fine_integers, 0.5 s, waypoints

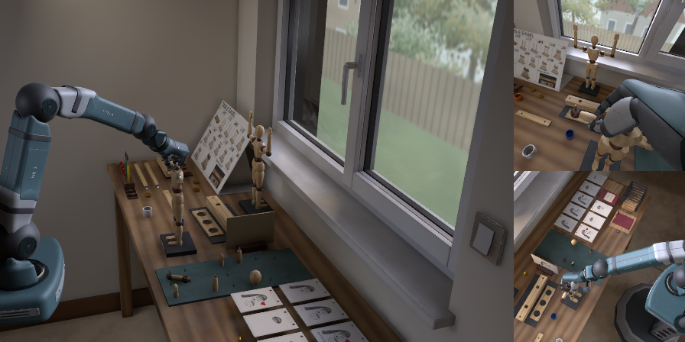R 483 406 272, -8 50 -86, 100 8 -5, 3, tips 15 34 125, 16 60 125, 7 44 68. Base. Camera 342 -1376 1004, 21 90 -39, 98 -21 4
48293,40613,27245,-18295,-19573,-4481,304,1507,3395,12497,1572,5982,12546,658,4415,6755,0,0,0

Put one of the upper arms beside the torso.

48297,40606,27258,-18261,-19572,-4479,1532,1481,2585,12505,1562,6767,12569,659,4417,6958,0,1,0
